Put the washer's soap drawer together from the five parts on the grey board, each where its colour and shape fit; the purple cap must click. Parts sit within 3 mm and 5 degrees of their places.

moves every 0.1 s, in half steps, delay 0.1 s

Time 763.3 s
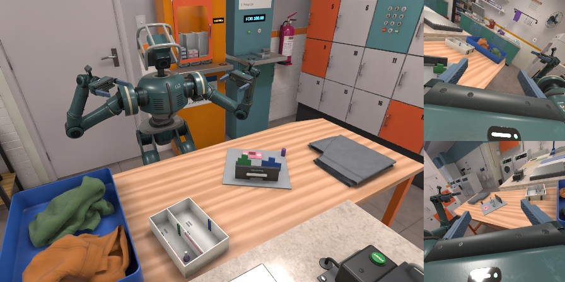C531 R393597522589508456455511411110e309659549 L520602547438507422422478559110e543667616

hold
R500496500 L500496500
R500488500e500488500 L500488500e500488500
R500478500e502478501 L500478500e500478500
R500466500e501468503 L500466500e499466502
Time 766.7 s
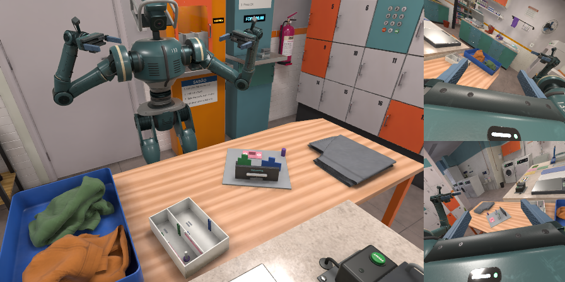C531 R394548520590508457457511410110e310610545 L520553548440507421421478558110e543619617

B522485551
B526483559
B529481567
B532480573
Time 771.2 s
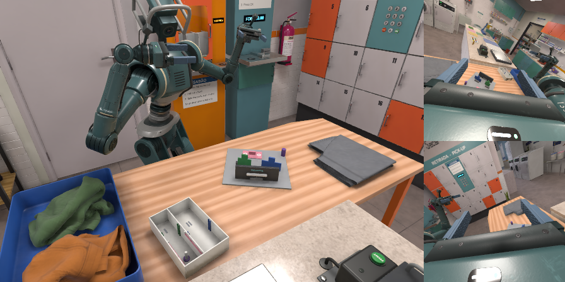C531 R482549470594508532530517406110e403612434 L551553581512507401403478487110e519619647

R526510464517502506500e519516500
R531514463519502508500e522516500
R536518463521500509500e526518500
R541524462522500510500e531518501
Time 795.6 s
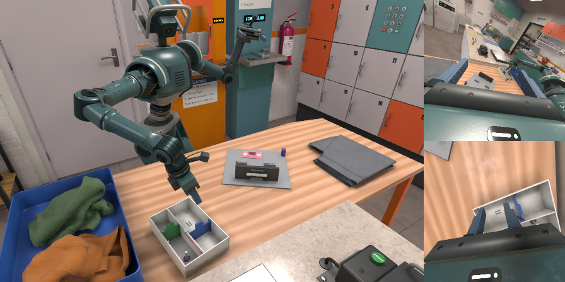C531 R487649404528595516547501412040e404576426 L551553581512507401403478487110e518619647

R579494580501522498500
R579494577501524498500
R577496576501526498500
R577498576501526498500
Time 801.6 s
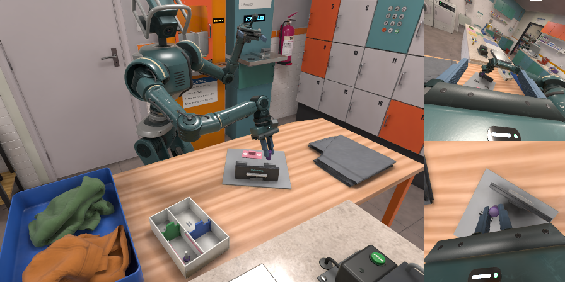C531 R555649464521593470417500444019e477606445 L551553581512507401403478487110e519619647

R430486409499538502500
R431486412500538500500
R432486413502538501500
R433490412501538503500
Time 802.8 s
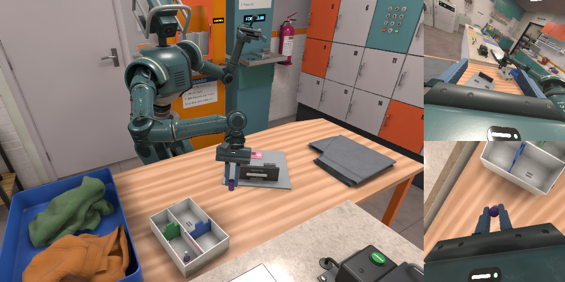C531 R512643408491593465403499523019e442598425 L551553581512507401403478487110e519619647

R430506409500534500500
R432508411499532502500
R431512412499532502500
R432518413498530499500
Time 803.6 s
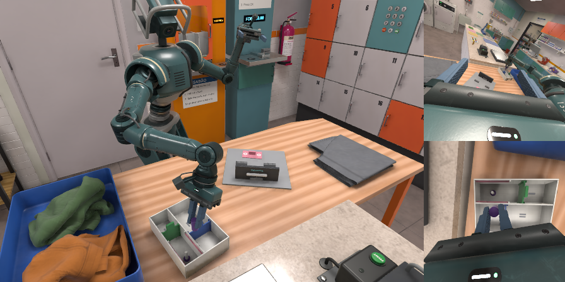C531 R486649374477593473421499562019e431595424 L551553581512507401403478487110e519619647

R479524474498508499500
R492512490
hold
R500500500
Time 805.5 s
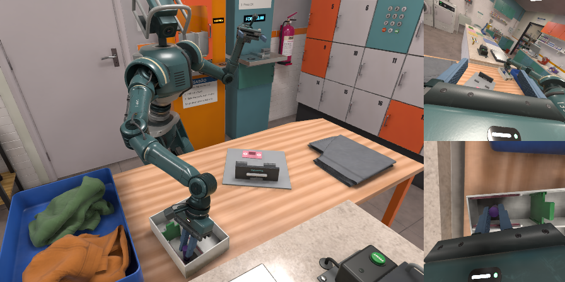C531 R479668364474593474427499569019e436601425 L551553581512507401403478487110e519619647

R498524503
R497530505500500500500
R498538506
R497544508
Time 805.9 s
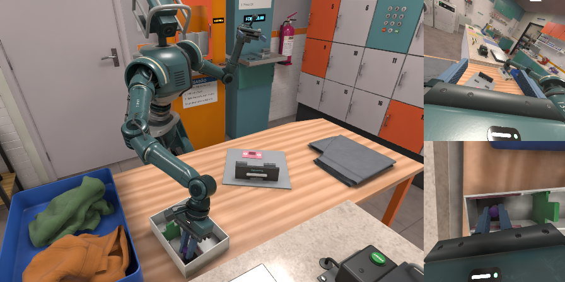C531 R479670365475593473427500569019e436602426 L551553582512506401403478487110e518619647

R497550508
R497552508
hold
hold
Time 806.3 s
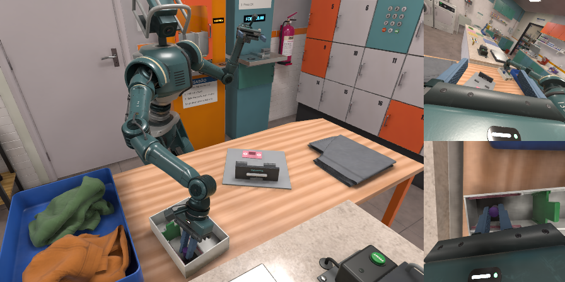C531 R479670365474593472428501569019e437602426 L551553583512506401403478487110e518619647

hold
hold
R497542505
R498530503
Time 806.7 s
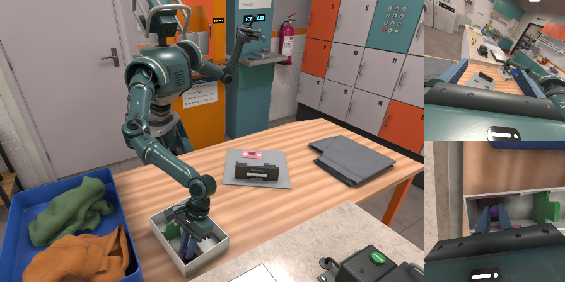C531 R479670365474593472428501569019e437603426 L551553583512506401403478487110e518619647

R499516502
R500504500
R500498500
R500494500
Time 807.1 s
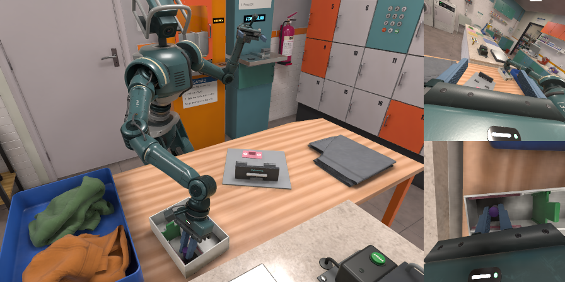C531 R479670364474593474428500569019e436602426 L551553582512507401403478487110e519619647

hold
R500494500
hold
hold
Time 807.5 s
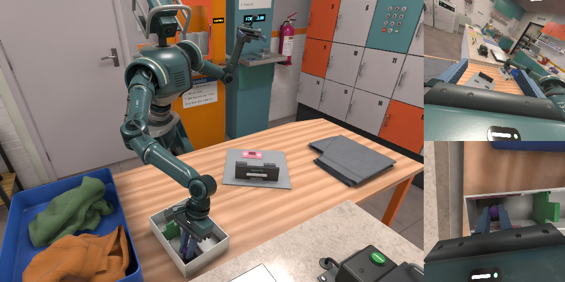C531 R479669364474593473427500569019e436602426 L551553581512507401403478487110e519619647

hold
hold
hold
R500502500
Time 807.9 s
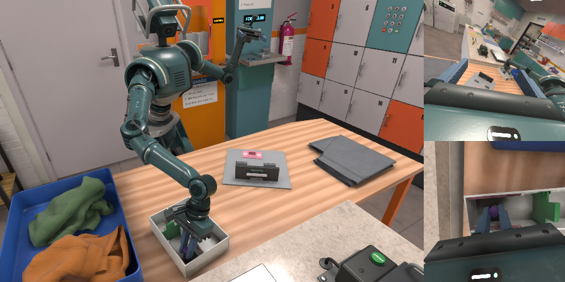C531 R479669364474593473427500569019e436602426 L551553581512507401403478487110e519619647

R500506500502500501510
R499504502502500501509
R501502503
hold
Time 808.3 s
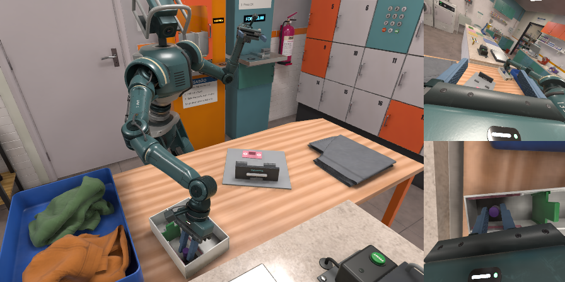C531 R479670364474593474427499569029e437602426 L551553581512507401403478487110e519619647

R500502500
hold
hold
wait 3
R500488500
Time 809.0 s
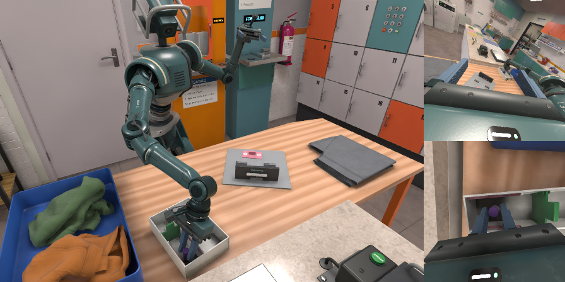C531 R479670364474593474427499569028e437602426 L551553581512507401403478487110e519619647

R502472501500498500500
R505444508500494500500
R510428518500488500506
R522428543500480500500
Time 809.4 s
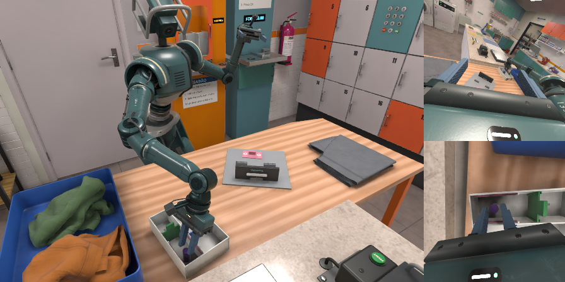C531 R480662365474593473425499567028e435600425 L551553581512507401403478487110e519619647

R535442571500472500500
R543458588500466500500
R546472591502464501500
R545484589502464501500
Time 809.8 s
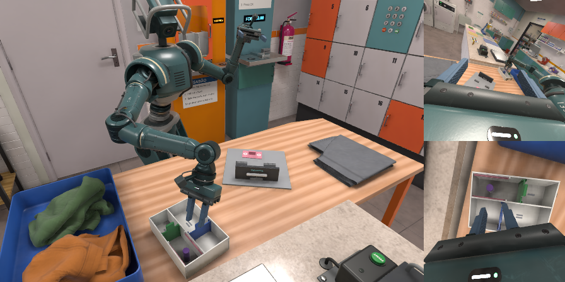C531 R487650380481593468413499550034e427594423 L551553581512507401403478487110e519619647

R543490585503464499500
R542494582503464499500
R542494579502462501500
R540498578502462501500e510500499
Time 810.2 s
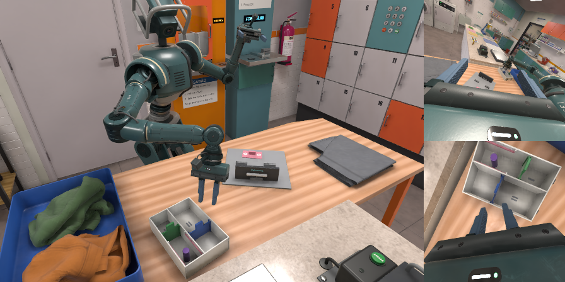C531 R495648398490593465403499525034e425593423 L551553581512507401403478487110e519619647

R539498575500464500500
R538500574501464498500
R538502574502462501500
R537502572502464501500
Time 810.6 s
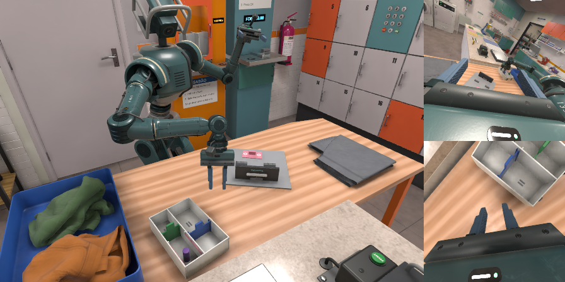C531 R503648413500593463400499498034e428594423 L551553581512507401403478487110e519619647

R537502572502464501500
R537504572501464498500
R536506573501462498500
R536506573500462500500
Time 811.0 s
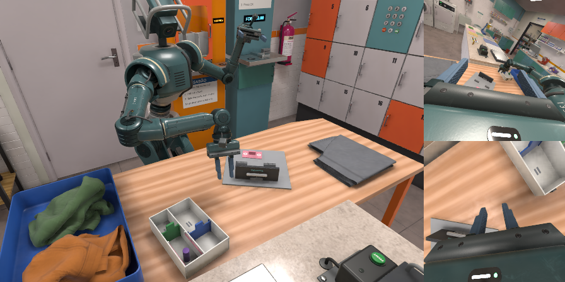C531 R511648428509593465404499472034e433598424 L551553581512507401403478487110e519619647

R536506573502462501500
R536506573502464501500
R536508573500464500500
R536510573500464500500
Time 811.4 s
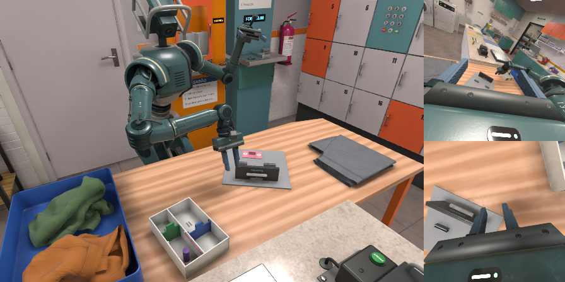C531 R518649444518593469415499447034e440602426 L551553581512507401403478487110e519619647

R536510573503464499500
R537510576503462499500
R537510579500462500500
R538512582500464500500e550514523
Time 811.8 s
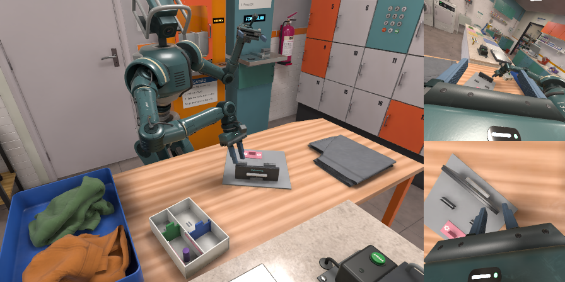C531 R526651460525594476432499426034e448606429 L551553581512507401403478487110e519619647

R538516582500464500500
R540518585501464498500
R540520590503464499500
R542522594502464501500
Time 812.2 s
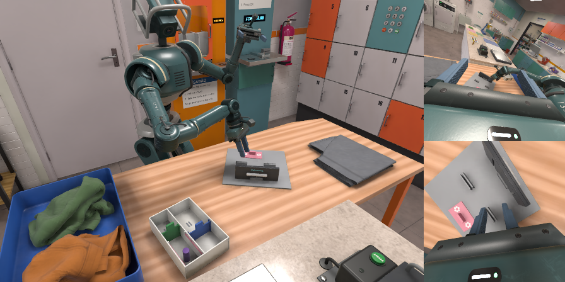C531 R534654477531594483454499411034e459610435 L551553581512507401403478487110e518619647

R542526594500464500500
R541532591501468498500
R536532581501472498500
R525526557500482500500
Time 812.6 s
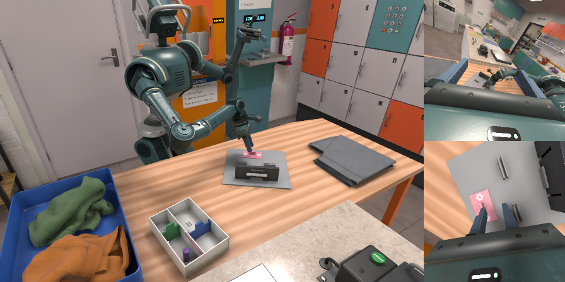C531 R542660496534594491477500403034e471615444 L551553581512507401403478487110e518619647

R514518533500490500500
R506510513
R502504504503498499500
R502500501
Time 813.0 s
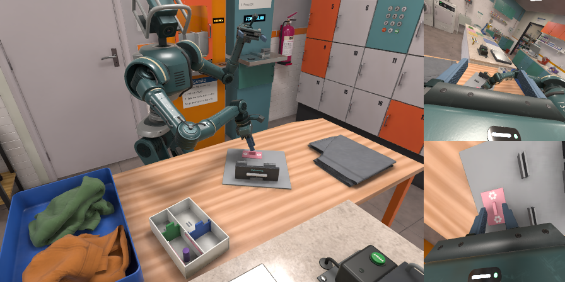C531 R545663503534594494483499401034e475617450 L551553581512507401403478487110e518619647

R500500500500500500500
hold
hold
hold
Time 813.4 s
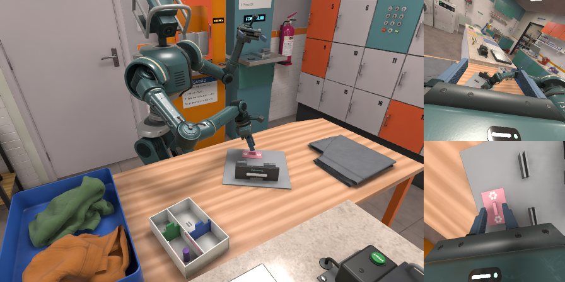C531 R545664503534594494484500401034e475617450 L551553581512507401403478487110e518619647

R500508500
R500516500
R500526500
R498530499
R497528501
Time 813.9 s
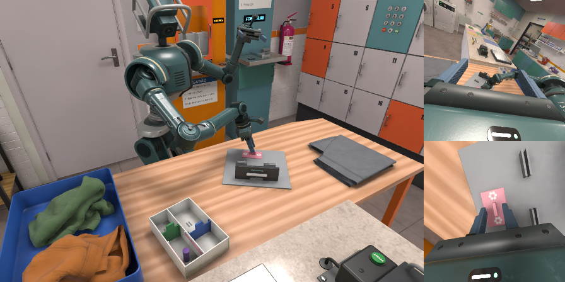C531 R545666503534594494484500401034e475618450 L551553581512507401403478487110e518619647

R500520500
R500510500
hold
hold
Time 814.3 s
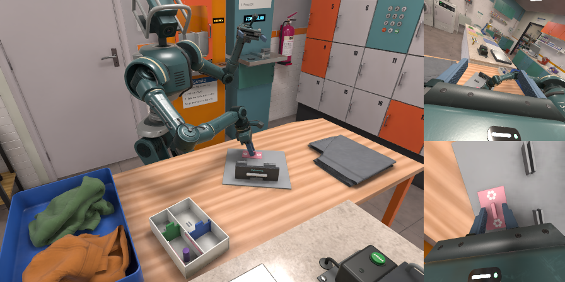C531 R545671503534594494484500401034e474620451 L551553581512507401403478487110e518619647

R500500500500500500466
hold
hold
hold
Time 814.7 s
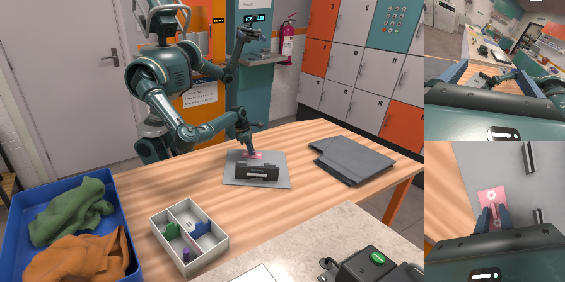C531 R545671503534594494484500401018e474620451 L551553581512507401403478487110e518619647

hold
hold
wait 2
R500488500
R499472497
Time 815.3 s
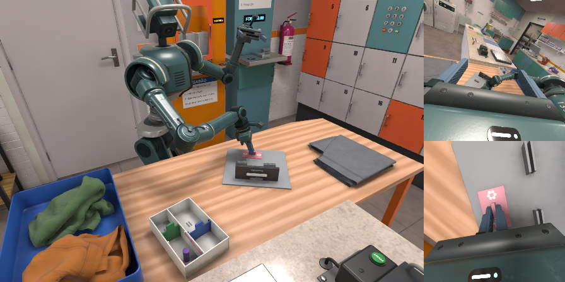C531 R545671503534594494484500401008e474620451 L551553581512507401403478487110e518619647

R494448484500504500500
R485432469500506500500
R474430445500510500500
R465440425500512500500
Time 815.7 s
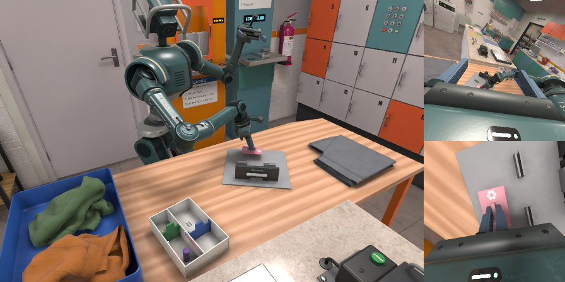C531 R543661500535594493482500402008e473616447 L551553581512507401403478487110e518619647

R460452410502512501500
R457464405502512501500
R453474403502514501500
R453480403500516500500e418462450
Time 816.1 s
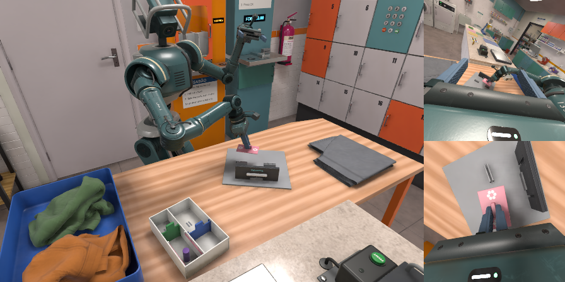C531 R535651482534594491473501404008e461610436 L551553581512507401403478487110e518619647

R453484400500516500500
R453486400503516499500
R453492400503516499500
R453494400502516501500
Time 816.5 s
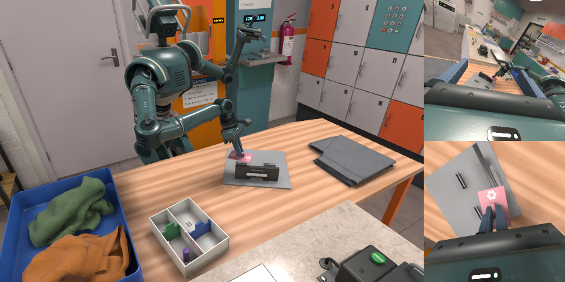C531 R525647462533594489462502407008e444602427 L551553581512507401403478487110e518619647

R453496400500516500500
R453498400500518500500
R453500400500518500500
R453502400502518501500
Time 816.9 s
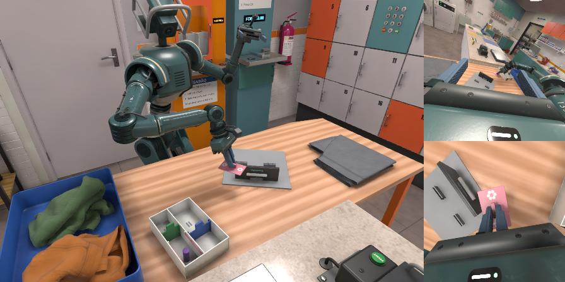C531 R516647441531594486451503413008e427593423 L551553581512507401403478487110e518619647

R451504399502516501500
R452504397502516501500
R453506400500516500500
R453506400500518500500
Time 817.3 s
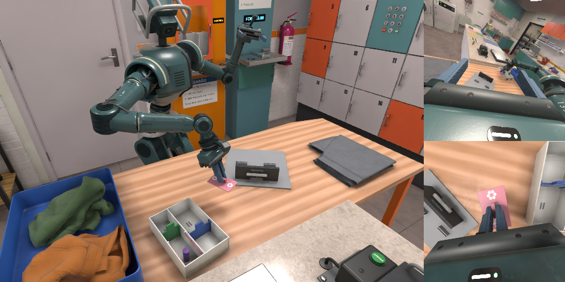C531 R506648420528595484441504419008e415585423 L551553581512507401403478487110e518619647

R452508402502516501500
R453510400503516499500
R453512400500514500500
R451514399500514500500
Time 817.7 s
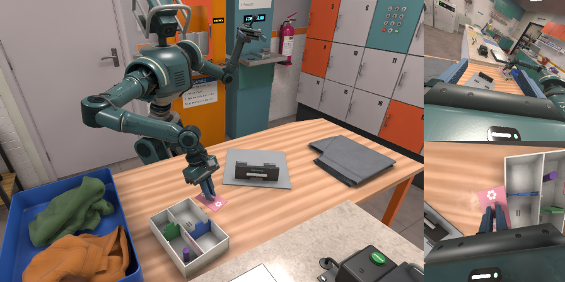C531 R496650399527595483432506427008e409580425 L551553581512507401403478487110e518619647

R452514402500514500500
R452518405500512500500
R456518410500510500500
R461520420500510500500
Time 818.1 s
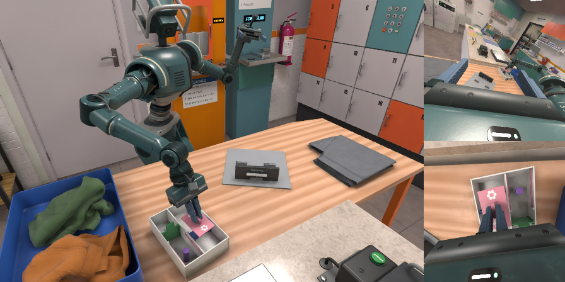C531 R486653379525595481425506434008e409580425 L551553581512507401403478487110e518619647

R472514444
R481510466500504500500
R492504483
hold
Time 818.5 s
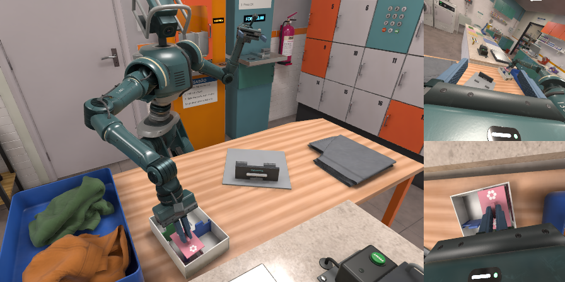C531 R480656366524595480422507437008e411583424 L551553581512507401403478487110e518619647

hold
R500500500
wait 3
R499504502
R499508502502500501500
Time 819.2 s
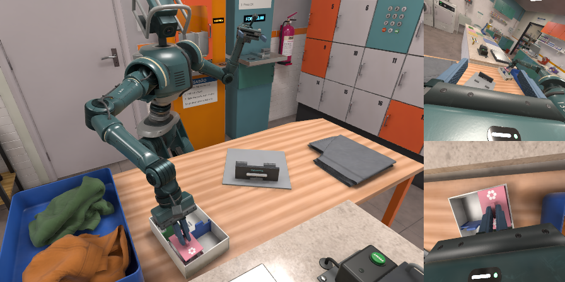C531 R480657365524595480422507438008e412583424 L551553581512507401403478487110e518619647

R499510502
R499510502
R498510499
R499510497
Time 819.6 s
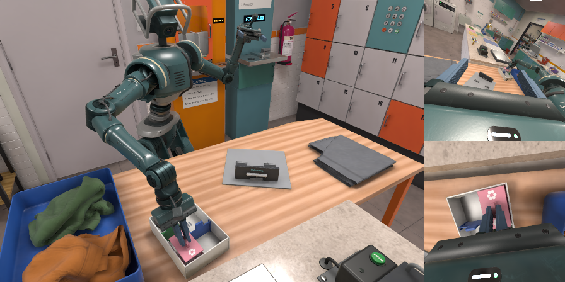C531 R480658366523595481422507438008e412584424 L551553581512507401403478487110e518619647

R499510494
R499508494497500501500
R499508497492500502500
R502508501488500504500
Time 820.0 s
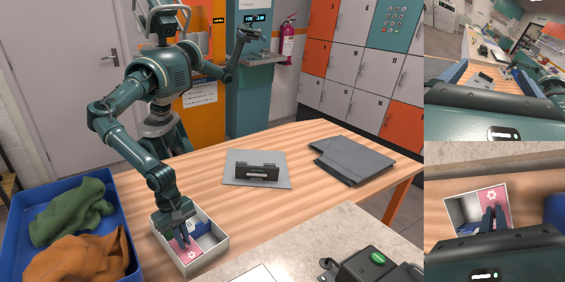C531 R479660365523595480422506438008e413585424 L551553581512507401403478487110e518619647

R501510503491500503500
R499510502493500503500
hold
R500504500
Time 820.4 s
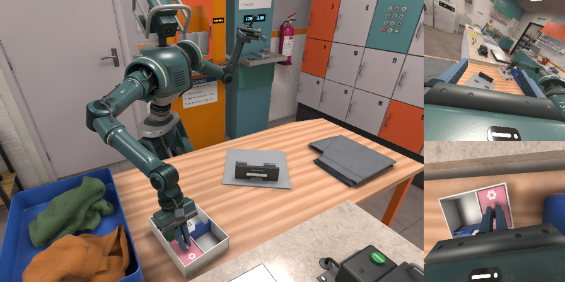C531 R479662365521594474422500438008e412584424 L551553581512507401403478487110e518619647

hold
hold
R500504500500500500513
hold
hold
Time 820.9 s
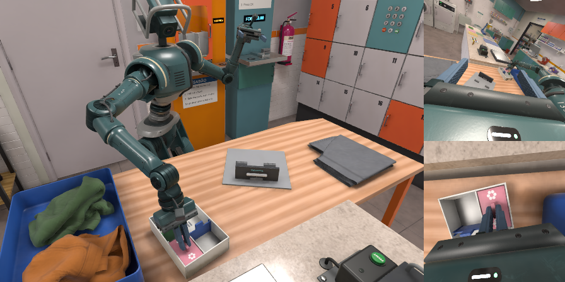C531 R479662365521594474422500438009e412584424 L551553582512507401403478487110e518619647

hold
hold
hold
R500488500
R501474503
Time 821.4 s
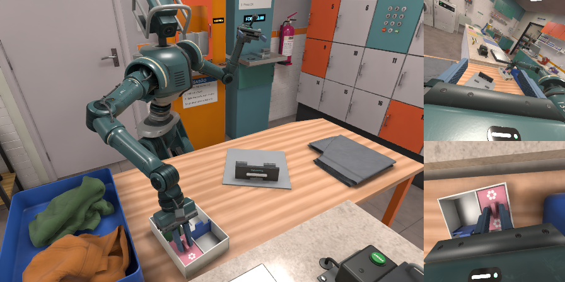C531 R479663365521594474422500438021e412584424 L551553581512507401403478487110e518619647

R506448509500496500500
R514432519502490501515
R529426540501486503500
R544434562501484503500
